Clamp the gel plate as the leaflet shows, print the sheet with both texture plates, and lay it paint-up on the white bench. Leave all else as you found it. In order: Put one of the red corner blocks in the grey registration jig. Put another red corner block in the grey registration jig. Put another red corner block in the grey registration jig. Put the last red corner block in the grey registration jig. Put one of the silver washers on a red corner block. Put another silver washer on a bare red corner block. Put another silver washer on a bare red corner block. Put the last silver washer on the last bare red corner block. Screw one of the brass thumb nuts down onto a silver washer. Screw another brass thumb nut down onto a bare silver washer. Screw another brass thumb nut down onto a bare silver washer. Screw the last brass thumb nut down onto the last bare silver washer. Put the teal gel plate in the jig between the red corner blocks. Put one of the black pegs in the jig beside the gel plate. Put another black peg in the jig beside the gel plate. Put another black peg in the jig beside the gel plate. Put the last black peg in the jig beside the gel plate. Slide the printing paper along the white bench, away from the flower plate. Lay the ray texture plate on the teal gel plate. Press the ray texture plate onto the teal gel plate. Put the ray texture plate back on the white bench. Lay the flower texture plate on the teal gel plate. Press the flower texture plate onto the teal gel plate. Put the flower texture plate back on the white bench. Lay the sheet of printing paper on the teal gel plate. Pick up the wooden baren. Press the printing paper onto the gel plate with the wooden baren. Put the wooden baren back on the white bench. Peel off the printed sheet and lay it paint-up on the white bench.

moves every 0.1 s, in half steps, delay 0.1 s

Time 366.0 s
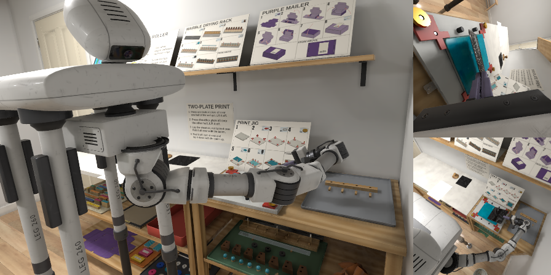C513 R570598506425542551465409524001e545576416

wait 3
R497500500
hold
hold
R501502501
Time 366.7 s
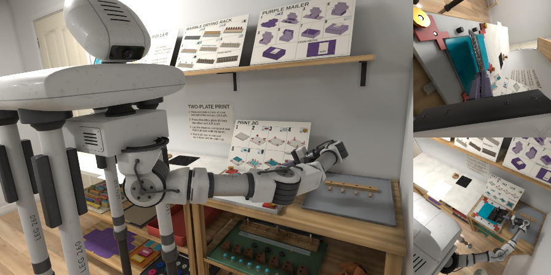C513 R569598506425542551465409524001e546576416

R501510501
R501520504
R501524507500498500500
R500524508
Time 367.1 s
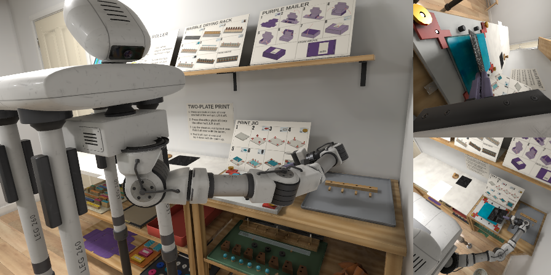C513 R570602507425542550465409524001e545577418

R500524506
R501522504500500500539
R501514504
hold
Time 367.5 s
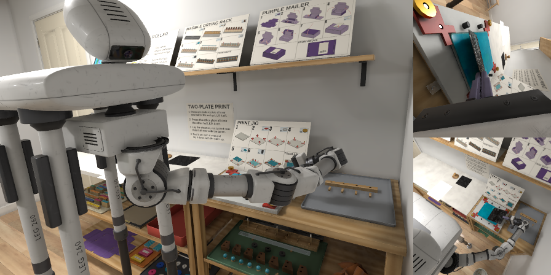C513 R570606508425542550465409523001e544579421

hold
hold
hold
hold
